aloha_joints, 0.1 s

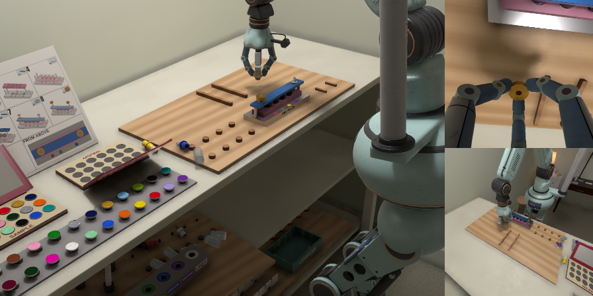R joints 9 33 103 2 36 -77, 477 -82 75, 1 0 -100, 41 91 0, 22, tips 0 -19 146, 16 9 146, -17 9 146. Torso joints 277. Base. Camera -527 1275 779, 56 -66 -50, -77 -64 -1
[0.165, 0.572, 1.805, 0.040, 0.622, -1.341, 0.15, 0.000, -0.019, 0.146, 0.016, 0.009, 0.146, -0.017, 0.009, 0.146, 0.277, 0.000, 0.000, 0.000]

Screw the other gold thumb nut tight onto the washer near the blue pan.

[0.184, 0.498, 1.902, 0.047, 0.611, -1.516, 0.05, 0.000, -0.009, 0.141, 0.005, 0.003, 0.139, -0.004, 0.002, 0.139, 0.277, 0.000, 0.000, 0.000]
